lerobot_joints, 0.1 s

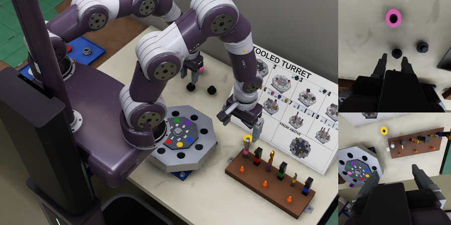R joints 33 19 24 122 0 16 -33, 306 -347 236, 0 0 -100, 0 -100 0, 94. L joints -21 70 15 63 0 32 21, 510 13 64, -1 0 -100, 0 -100 0, 42. Torso joints 845. Base. Camera -460 -754 1362, 47 43 -77, 64 -77 -4
{"right_j1.pos": 32.6, "right_j2.pos": 18.8, "right_j3.pos": 23.7, "right_j4.pos": 121.8, "right_j5.pos": 0.1, "right_j6.pos": 15.8, "right_j7.pos": -32.8, "right_grip.pos": 100, "left_j1.pos": -21.4, "left_j2.pos": 70.4, "left_j3.pos": 14.8, "left_j4.pos": 63.0, "left_j5.pos": -0.1, "left_j6.pos": 32.1, "left_j7.pos": 21.4, "left_grip.pos": 45, "t1.pos": 844.8, "forward.pos": 0.0, "left.pos": 0.0, "turn_left.pos": 0.0}

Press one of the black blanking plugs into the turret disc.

{"right_j1.pos": 32.7, "right_j2.pos": 18.8, "right_j3.pos": 23.7, "right_j4.pos": 121.8, "right_j5.pos": 0.1, "right_j6.pos": 15.8, "right_j7.pos": -32.8, "right_grip.pos": 100, "left_j1.pos": -21.8, "left_j2.pos": 71.1, "left_j3.pos": 14.6, "left_j4.pos": 62.4, "left_j5.pos": -0.1, "left_j6.pos": 32.2, "left_j7.pos": 21.9, "left_grip.pos": 45, "t1.pos": 844.8, "forward.pos": -0.1, "left.pos": 0.0, "turn_left.pos": 0.0}
